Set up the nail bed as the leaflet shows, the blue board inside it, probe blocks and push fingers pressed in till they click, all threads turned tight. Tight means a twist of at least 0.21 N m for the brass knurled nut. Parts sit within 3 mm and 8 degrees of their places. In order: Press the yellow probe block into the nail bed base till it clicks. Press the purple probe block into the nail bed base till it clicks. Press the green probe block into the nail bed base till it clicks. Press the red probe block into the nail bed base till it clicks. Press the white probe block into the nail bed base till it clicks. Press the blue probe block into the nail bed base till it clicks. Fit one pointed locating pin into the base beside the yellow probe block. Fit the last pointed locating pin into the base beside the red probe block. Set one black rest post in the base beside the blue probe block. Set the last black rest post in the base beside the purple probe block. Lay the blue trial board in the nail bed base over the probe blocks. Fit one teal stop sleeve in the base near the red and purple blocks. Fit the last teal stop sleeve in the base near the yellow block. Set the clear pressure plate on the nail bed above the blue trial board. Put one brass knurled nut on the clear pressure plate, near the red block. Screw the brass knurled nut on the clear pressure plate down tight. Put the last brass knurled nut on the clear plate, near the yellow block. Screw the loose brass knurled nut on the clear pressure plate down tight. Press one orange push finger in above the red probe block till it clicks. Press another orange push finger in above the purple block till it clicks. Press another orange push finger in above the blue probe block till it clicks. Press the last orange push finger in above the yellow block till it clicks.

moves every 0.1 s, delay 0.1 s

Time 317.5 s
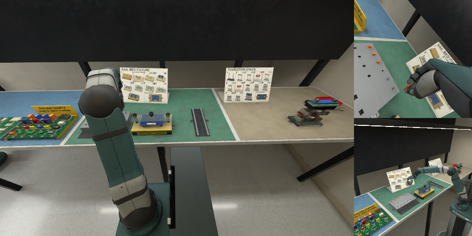C543 R404609420500600500464500593005t515535624i521556625m504554626e449543314 E408543

R558497490499509499500
R559499491499509499500
R560501491500510499500
R560502490500511500500
R560502490499511500500
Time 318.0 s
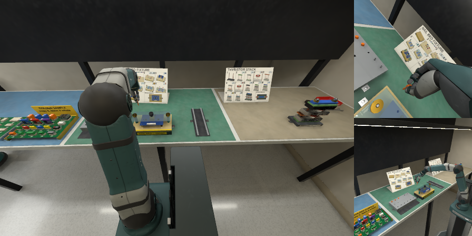C543 R433608415500600501480499598005t515535624i521556625m504554625e459536304 E408543

R559503490499511499500
R558506491500511499500
R552509491500510499500
R543513493500508499500
R530516495499506499500
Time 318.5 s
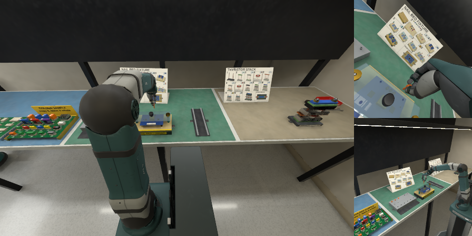C543 R460611410500600500499500600005t515535624i521556625m504554625e465533296 E408543

R516516498
R506513500t500506498i500498500
hold
hold
Ri500497499m501497499
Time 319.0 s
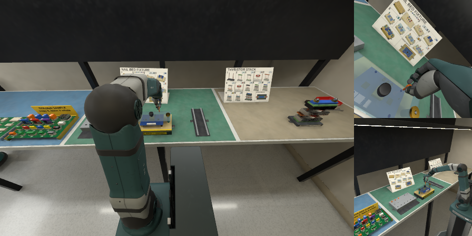C543 R466617409500600500503500600005t515535624i521556625m504554626e467533297 E408543

hold
hold
R499500498
R498501497
hold
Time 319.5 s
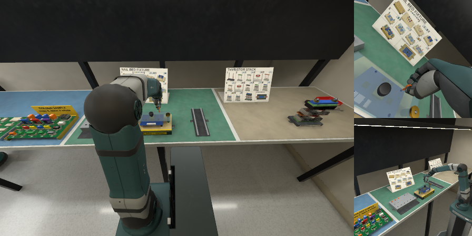C543 R466617408500600500503500600005t515535624i521556625m504554626e467533297 E408543

R499500500500500500500
R499501500
R499503500
R500504500
R500505500
R500504500
